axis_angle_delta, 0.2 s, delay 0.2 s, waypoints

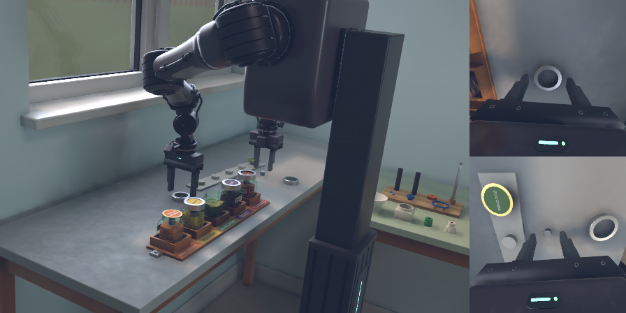R 344 -509 856, 0 0 -100, -100 0 0, 44. L 426 -127 851, 0 0 -100, 100 0 0, 71. Base. Camera -394 1101 1421, 45 -84 -29, -87 -49 9

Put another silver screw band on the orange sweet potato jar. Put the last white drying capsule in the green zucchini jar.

right position: 0.0 -0.1 -1.0; rotation: -0.70 -0.53 0.48 0.3; gripper: 2.9
left position: 0.0 0.0 -1.4; rotation: 0.35 -0.12 -0.93 0.3
base: 0.0 0.0 0.0
